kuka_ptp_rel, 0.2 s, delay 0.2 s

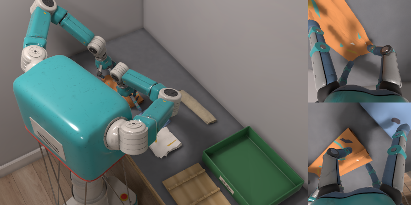R joints 73 3 -79 84 -122 89 104, 372 82 52, 19 -3 -98, -97 15 -19, 50, tips 0 -32 123, 93 0 111, 0 31 123, -92 0 112. L joints 84 67 -109 115 -112 47 -115, 427 287 51, 19 -6 -98, -97 16 -20, 49, tips 0 31 123, 96 0 109, 0 -31 123, -94 0 110. Torso joints 435. Base. Camera -490 -829 1484, 49 43 -76, 67 -74 2

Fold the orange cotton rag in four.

R: PTP_REL {A1 -0.63, A2 0.41, A3 2.97, A4 -4.09, A5 5.10, A6 -0.41, A7 -5.58}
R: GRIP(50.3)
L: PTP_REL {A1 0.46, A2 -3.20, A3 1.11, A4 -6.37, A5 9.91, A6 4.96, A7 -7.70}
L: GRIP(49.7)
